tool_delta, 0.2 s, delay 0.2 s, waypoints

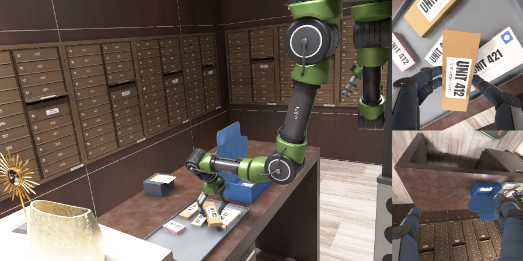R 718 311 1593, -56 83 10, -32 -11 -94, 126, tips 0 -75 146, 12 74 147, -12 74 147. L -2 659 1155, -15 99 4, 97 14 18, 46, tips 0 32 145, 12 -32 146, -12 -32 146. Base. Camera 723, -3 26 96, 100 10 0

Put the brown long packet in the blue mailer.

R500500500i500500500m500500500 L537530497512517585486t500488498i500511498m500510498 B500500500
